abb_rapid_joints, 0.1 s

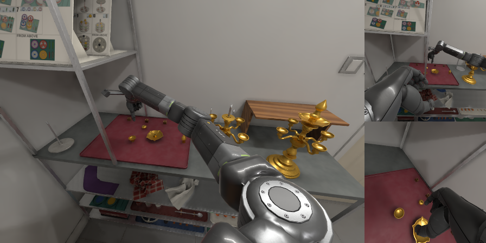R joints 81 33 -59 55 43 -79 45, 686 -349 196, 0 2 -100, 88 -48 -1, 37, tips 15 11 125, 15 81 126, 6 44 74, -10 40 66, -22 39 60. L joints 82 56 -55 101 122 -63 17, 439 124 365, -30 -63 -71, -78 59 -19, 40, tips 15 -20 124, 21 -74 125, 4 -74 125, -12 -75 122, -27 -77 109. Torso joints 324. Base. Head -47 33. Camera 64 -65 585, 56 -61 -56, -73 -68 2
T_ROB_R: MoveAbsJ [81.5,32.7,-58.8,55.3,42.9,-78.8,44.9], vmax, fine, tool0;
T_ROB_R: g_MoveTo 36.7;
T_ROB_R: Set_thumb [15.0,10.8,124.8];
T_ROB_R: Set_index [14.9,81.3,125.7];
T_ROB_R: Set_middle [6.3,43.8,74.0];
T_ROB_R: Set_ring [-10.2,40.3,66.0];
T_ROB_R: Set_little [-21.7,39.0,59.6];
T_ROB_L: MoveAbsJ [81.6,55.8,-54.8,100.7,121.6,-62.7,17.2], vmax, fine, tool0;
T_ROB_L: g_MoveTo 39.5;
T_ROB_L: Set_thumb [15.2,-19.7,124.0];
T_ROB_L: Set_index [21.0,-74.3,125.1];
T_ROB_L: Set_middle [4.1,-74.2,125.0];
T_ROB_L: Set_ring [-12.4,-74.9,121.6];
T_ROB_L: Set_little [-27.5,-76.7,108.9];
Set_torso [324.4];
Set_base [0.0,0.0,0.0];
Set_head [-46.9,33.1];

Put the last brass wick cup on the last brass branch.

T_ROB_R: MoveAbsJ [80.0,27.1,-59.6,46.1,41.6,-71.5,41.0], vmax, fine, tool0;
T_ROB_R: g_MoveTo 35.5;
T_ROB_R: Set_thumb [15.0,10.6,124.8];
T_ROB_R: Set_index [14.9,79.2,125.7];
T_ROB_R: Set_middle [6.3,43.8,73.3];
T_ROB_R: Set_ring [-10.2,40.2,65.9];
T_ROB_R: Set_little [-21.4,38.9,59.6];
T_ROB_L: MoveAbsJ [81.6,55.9,-54.7,100.9,121.6,-62.6,17.2], vmax, fine, tool0;
T_ROB_L: g_MoveTo 39.6;
T_ROB_L: Set_thumb [15.3,-19.5,124.1];
T_ROB_L: Set_index [21.0,-74.4,125.1];
T_ROB_L: Set_middle [4.1,-74.3,125.1];
T_ROB_L: Set_ring [-12.4,-74.6,121.6];
T_ROB_L: Set_little [-27.4,-77.3,108.9];
Set_base [0.0,-0.1,0.0];
